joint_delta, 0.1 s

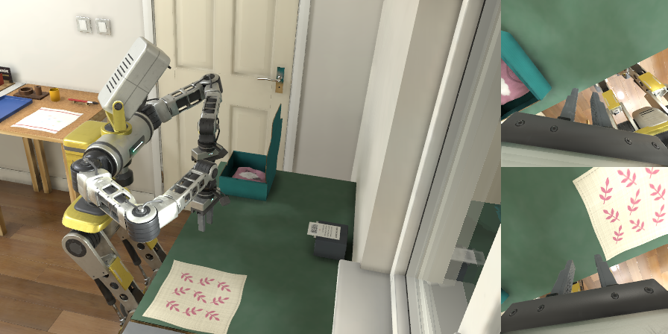R joints 87 36 -84 112 -90 95 -91, 392 -107 151, 0 0 -100, -23 -97 0, 38. L joints 115 50 -109 133 102 -80 38, 311 163 167, 0 0 -100, -66 -75 0, 24. Torso joints 370. Base. Camera 783 -1314 1124, -17 84 -51, 97 23 5

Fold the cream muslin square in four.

R493569505543500499558496 L477421518482497518506503 B500500500
